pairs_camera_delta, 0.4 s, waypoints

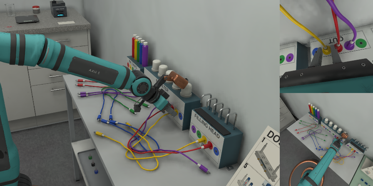R 134 78 1242, 63 51 58, -39 -43 81, 26. Camera 710, 2 -89 -46

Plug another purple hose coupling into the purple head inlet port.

position x=-6 y=-13 z=-80 rotation rx=+1.0 ry=+6.7 rz=+3.0 grip=+6
